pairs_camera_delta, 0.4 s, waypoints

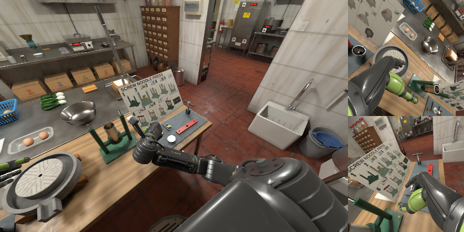R -140 59 600, -58 3 81, 72 -45 53, 32, tips 15 14 124, 15 79 125, 7 43 74, -10 40 66, -22 40 59. L -455 137 348, 42 -19 89, 84 -27 -46, 96, tips 15 12 123, 21 -106 124, 4 -106 125, -13 -107 122, -28 -104 102. Base. Camera 607, 0 -73 -68

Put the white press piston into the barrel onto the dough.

R: position x=+74 y=+12 z=+81 rotation rx=+0.1 ry=+6.5 rz=+4.7 thumb thumb_x=+0 thumb_y=+0 thumb_z=+0 index index_x=+0 index_y=+0 index_z=+0 middle middle_x=+0 middle_y=+0 middle_z=+0 ring ring_x=+0 ring_y=+0 ring_z=+0 little little_x=+1 little_y=+0 little_z=-1 | L: position x=+0 y=+0 z=+1 rotation rx=-0.1 ry=+0.0 rz=+0.0 | base forward=+0 left=+0 turn_left=+0.0
